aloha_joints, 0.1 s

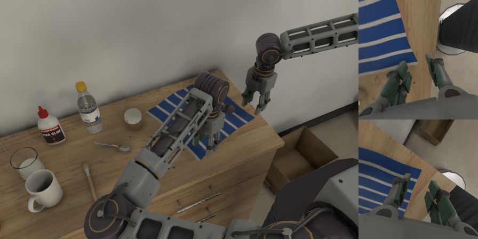R joints 107 31 -117 97 -77 70 -46, 565 -91 955, 0 1 -100, -95 -30 -1, 46. L joints 57 43 -60 115 70 -105 -9, 487 146 950, -1 1 -100, -95 -30 1, 46. Torso joints 361. Camera 2 458 1707, 61 -27 -75, -42 -91 -1
[0.987, 0.755, -1.053, 2.004, 1.228, -1.832, -0.165, 0.41, 1.870, 0.533, -2.042, 1.701, -1.347, 1.223, -0.810, 0.41, 0.361]

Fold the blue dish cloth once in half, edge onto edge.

[0.976, 0.738, -1.074, 1.979, 1.203, -1.796, -0.189, 0.41, 1.856, 0.539, -2.052, 1.699, -1.360, 1.208, -0.799, 0.41, 0.362]
